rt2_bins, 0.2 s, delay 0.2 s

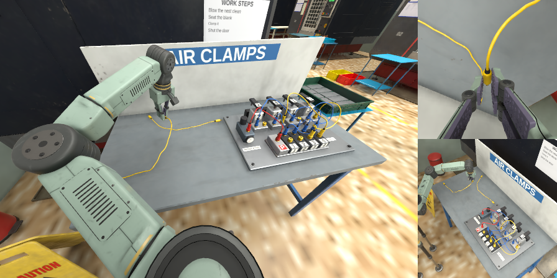R 796 168 127, 18 22 -96, -73 68 2, 12. Base. Head -4 44. Camera 238 -5 491, 72 -5 -69, -7 -100 0

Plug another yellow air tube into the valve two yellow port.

0 120 126 142 112 134 188 255 128 128 128 128 128
